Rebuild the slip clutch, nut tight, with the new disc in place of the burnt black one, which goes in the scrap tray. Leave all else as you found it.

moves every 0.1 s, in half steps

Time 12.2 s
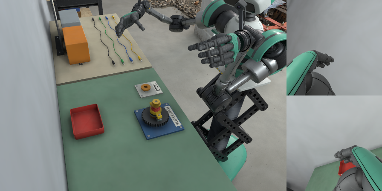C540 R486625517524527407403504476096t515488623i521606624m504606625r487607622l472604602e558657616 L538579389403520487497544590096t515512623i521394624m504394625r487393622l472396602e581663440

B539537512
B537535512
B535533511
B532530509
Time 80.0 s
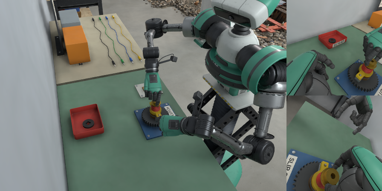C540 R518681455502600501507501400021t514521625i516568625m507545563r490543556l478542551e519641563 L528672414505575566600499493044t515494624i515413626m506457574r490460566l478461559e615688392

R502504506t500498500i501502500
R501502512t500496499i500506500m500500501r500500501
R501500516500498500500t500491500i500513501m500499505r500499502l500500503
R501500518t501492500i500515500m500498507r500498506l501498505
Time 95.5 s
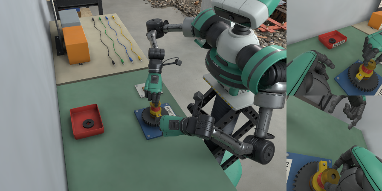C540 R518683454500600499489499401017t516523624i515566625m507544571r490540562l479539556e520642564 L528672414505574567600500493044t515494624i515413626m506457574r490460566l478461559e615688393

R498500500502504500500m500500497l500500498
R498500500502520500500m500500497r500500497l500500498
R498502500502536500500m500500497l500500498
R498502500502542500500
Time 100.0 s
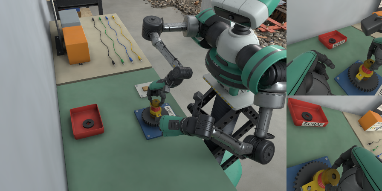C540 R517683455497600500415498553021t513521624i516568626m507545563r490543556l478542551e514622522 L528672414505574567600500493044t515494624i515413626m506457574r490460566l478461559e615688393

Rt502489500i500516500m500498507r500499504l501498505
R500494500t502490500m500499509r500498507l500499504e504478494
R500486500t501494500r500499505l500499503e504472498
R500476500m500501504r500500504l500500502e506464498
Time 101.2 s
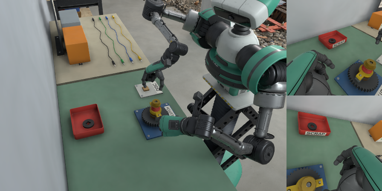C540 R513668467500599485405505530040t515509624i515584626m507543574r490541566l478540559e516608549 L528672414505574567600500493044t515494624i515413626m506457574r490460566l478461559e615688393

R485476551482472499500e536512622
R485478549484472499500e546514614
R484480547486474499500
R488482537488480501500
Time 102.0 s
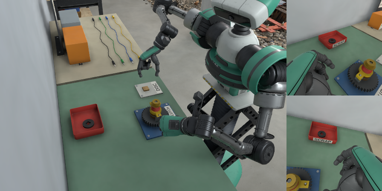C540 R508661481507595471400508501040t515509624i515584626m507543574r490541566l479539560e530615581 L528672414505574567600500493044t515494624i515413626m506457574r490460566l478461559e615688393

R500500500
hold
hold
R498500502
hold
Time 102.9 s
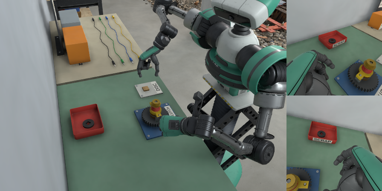C540 R508662481507595471400508502040t515509624i515584626m507543574r490541566l479539560e530615581 L528672414505574567600500493044t515494624i515413626m506457574r490460566l478461559e615688393

hold
hold
hold
hold
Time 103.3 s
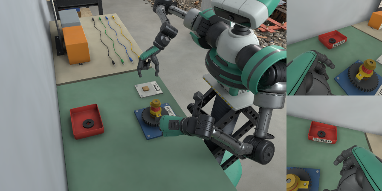C540 R508662481507595471400508502040t515509624i515584626m507543574r490541566l479539560e530615581 L528672414505574567600500493044t515494624i515413626m506457574r490460566l478461559e615688393

done
